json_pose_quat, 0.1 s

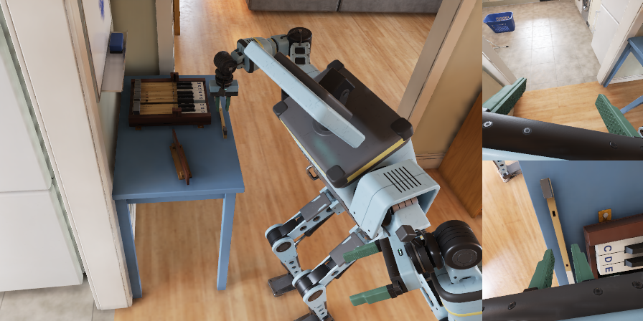R 214 -552 73, 0 -1 -100, 96 -28 0, 28. L 345 413 352, 76 -31 -57, -51 -83 -23, 110. Base. Camera 802 710 1095, -35 -64 -68, -91 42 8
{"right": {"position": [0.214, -0.552, 0.073], "rotation": [0.002, 0.799, 0.602, -0.002], "gripper": 0.028}, "left": {"position": [0.345, 0.413, 0.352], "rotation": [0.025, 0.835, -0.293, 0.466], "gripper": 0.110}, "base": [0.000, 0.000, 0.000]}

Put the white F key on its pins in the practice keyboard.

{"right": {"position": [0.214, -0.552, 0.062], "rotation": [0.001, 0.799, 0.601, -0.002]}}
